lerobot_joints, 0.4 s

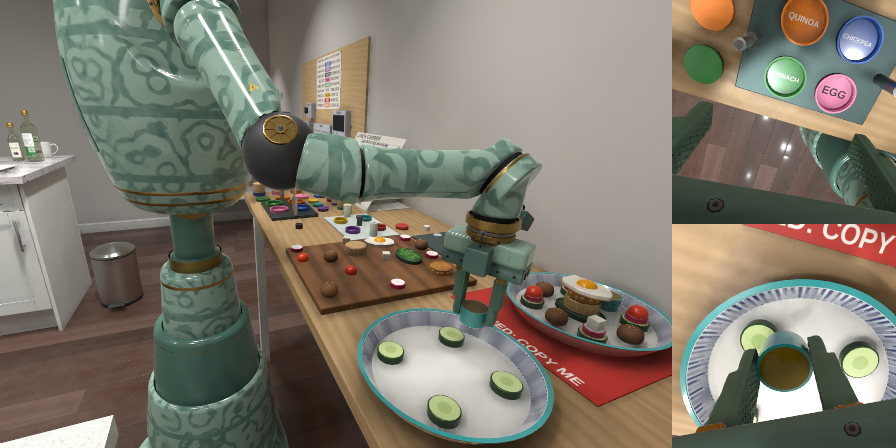R joints 10 43 7 71 77 -109 -5, 358 -560 74, -1 1 -100, 38 -93 -2, 39. L joints 31 76 -50 126 98 -98 76, 307 353 192, 0 0 -100, 0 -100 0, 110. Torso joints 525. Base. Camera -33 -863 357, 42 85 -32, 90 -44 2
{"right_j1.pos": 10.2, "right_j2.pos": 43.1, "right_j3.pos": 6.6, "right_j4.pos": 71.0, "right_j5.pos": 76.6, "right_j6.pos": -109.5, "right_j7.pos": -4.6, "right_grip.pos": 35, "left_j1.pos": 31.0, "left_j2.pos": 76.3, "left_j3.pos": -50.1, "left_j4.pos": 125.9, "left_j5.pos": 98.3, "left_j6.pos": -97.7, "left_j7.pos": 76.3, "left_grip.pos": 100, "t1.pos": 525.1, "forward.pos": 0.0, "left.pos": 0.0, "turn_left.pos": 0.0}

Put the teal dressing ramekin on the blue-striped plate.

{"right_j1.pos": 17.6, "right_j2.pos": 42.1, "right_j3.pos": 3.6, "right_j4.pos": 53.9, "right_j5.pos": 68.8, "right_j6.pos": -97.5, "right_j7.pos": -17.7, "right_grip.pos": 31, "left_j1.pos": 31.0, "left_j2.pos": 76.3, "left_j3.pos": -50.1, "left_j4.pos": 125.9, "left_j5.pos": 98.4, "left_j6.pos": -97.8, "left_j7.pos": 76.3, "left_grip.pos": 100, "t1.pos": 525.0, "forward.pos": -0.1, "left.pos": 0.2, "turn_left.pos": 0.0}
